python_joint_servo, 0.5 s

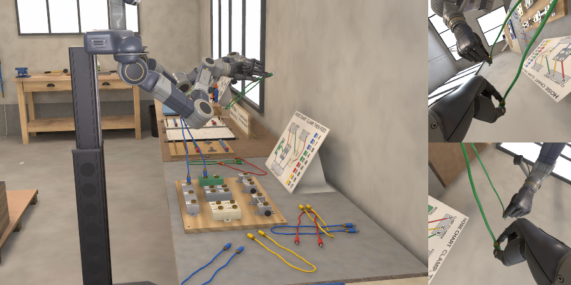R joints -9 57 -51 86 -14 -66 -26, 617 101 1280, 90 -33 -27, 36 93 6, 2, tips 12 35 124, 16 59 126, 6 45 63, -10 43 56, -22 41 51. L joints 35 69 -33 44 109 -78 -147, 710 237 1282, 87 -42 -27, 41 91 -9, 2, tips 12 -34 124, 16 -58 126, 7 -45 63, -10 -43 56, -22 -42 51. Torso joints 742. Base. Camera 123 -1955 1524, 14 96 -25, 99 -15 -1
right.servo_j([-0.162, 0.989, -0.888, 1.504, -0.238, -1.146, -0.456])
right.gripper.move(0.002)
right.move_thumb(0.012, 0.035, 0.124)
right.move_index(0.016, 0.059, 0.126)
right.move_middle(0.006, 0.045, 0.063)
right.move_ring(-0.010, 0.043, 0.056)
right.move_little(-0.022, 0.041, 0.051)
left.servo_j([0.614, 1.212, -0.581, 0.770, 1.901, -1.367, -2.566])
left.gripper.move(0.002)
left.move_thumb(0.012, -0.034, 0.124)
left.move_index(0.016, -0.058, 0.126)
left.move_middle(0.007, -0.045, 0.063)
left.move_ring(-0.010, -0.043, 0.056)
left.move_little(-0.022, -0.042, 0.051)
torso.move(0.742)
base.move(0.000, 0.000, 0.000)

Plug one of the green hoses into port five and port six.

right.servo_j([-0.228, 1.051, -0.900, 1.516, -0.350, -1.279, -0.452])
right.gripper.move(0.000)
right.move_thumb(0.016, 0.052, 0.118)
right.move_index(0.019, 0.041, 0.119)
right.move_ring(-0.010, 0.043, 0.055)
right.move_little(-0.021, 0.041, 0.052)
left.servo_j([0.559, 1.295, -0.514, 0.643, 1.956, -1.444, -2.666])
left.gripper.move(0.000)
left.move_thumb(0.015, -0.052, 0.118)
left.move_index(0.019, -0.040, 0.119)
left.move_middle(0.007, -0.045, 0.062)
left.move_ring(-0.011, -0.043, 0.056)
left.move_little(-0.021, -0.041, 0.051)
